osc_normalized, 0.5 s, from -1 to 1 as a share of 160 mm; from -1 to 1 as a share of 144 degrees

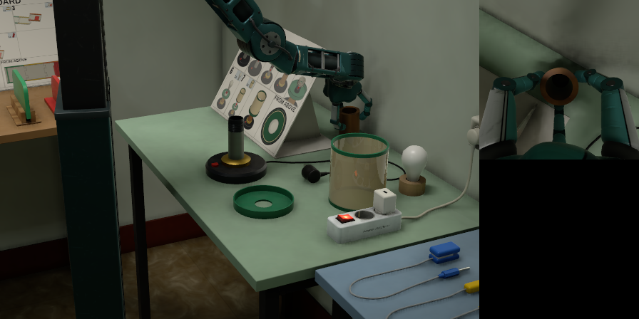R 558 285 855, 29 36 -88, 29 -91 -28, 52, tips 0 -34 152, 31 18 152, -28 16 151. Base. Camera -38 -1660 1605, 14 91 -40, 99 -15 0

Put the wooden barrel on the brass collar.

[0.068, -0.371, 0.123, 0.000, 0.000, 0.000, 0.50, 0.000, 0.000, 0.000, -0.005, -0.009, -0.005, -0.004, 0.007, 0.001, 0.000, 0.000, 0.000]
